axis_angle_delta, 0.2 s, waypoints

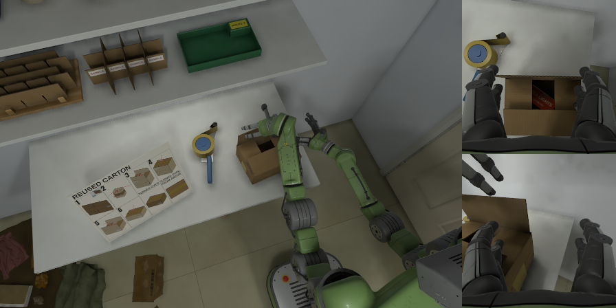R 741 -30 147, 87 46 -17, 47 -89 -1, 126, tips 19 -74 146, 18 74 146, -18 74 147, -18 -74 147. L 757 152 221, 53 7 -85, 13 -99 0, 126, tips 19 74 147, 18 -74 147, -18 -74 147, -18 74 147. Base. Camera 181 475 1335, 40 -13 -91, -29 -96 1

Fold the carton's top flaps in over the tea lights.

right position: 0.4 0.0 -2.3; rotation: -0.58 0.81 0.00 2.7; thumb: 0.0 -0.1 0.0; middle: 0.0 0.0 0.0; ring: 0.0 0.4 0.2
left position: 4.6 0.4 0.6; rotation: 0.14 -0.99 0.00 10.9; thumb: 0.0 0.1 0.0; index: 0.0 0.0 0.0; middle: 0.0 0.0 0.0; ring: 0.0 0.0 0.1
base: 0.0 0.0 -0.1
